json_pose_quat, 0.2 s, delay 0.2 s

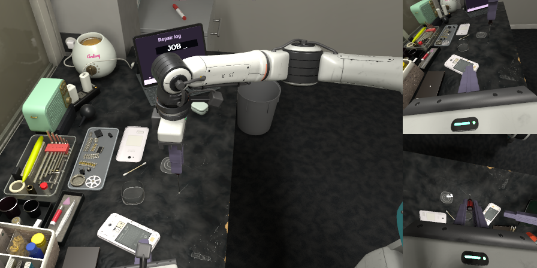R 600 -190 139, 0 0 -100, -2 100 0, 17. L 649 -15 61, 21 -78 -59, -96 -26 0, 0. Camera 481 382 819, 8 -70 -71, -99 -11 0
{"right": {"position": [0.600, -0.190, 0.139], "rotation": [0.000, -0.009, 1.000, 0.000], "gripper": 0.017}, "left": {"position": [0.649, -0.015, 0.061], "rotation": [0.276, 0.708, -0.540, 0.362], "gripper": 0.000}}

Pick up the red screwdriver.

{"right": {"position": [0.612, -0.150, 0.160], "rotation": [0.006, -0.040, 0.999, 0.002], "gripper": 0.000}, "left": {"position": [0.651, -0.021, 0.050]}}
